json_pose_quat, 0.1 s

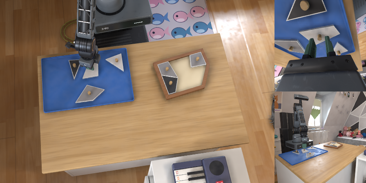R 393 -153 56, -1 0 -100, -88 47 1, 29. Camera 1092 -88 1420, -36 8 -93, 20 98 1
{"arm": {"position": [0.393, -0.153, 0.056], "rotation": [0.003, 0.514, -0.858, -0.002], "gripper": 0.029}}

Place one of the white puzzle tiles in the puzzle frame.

{"arm": {"position": [0.392, -0.154, 0.049], "rotation": [0.002, 0.517, -0.856, -0.002]}}
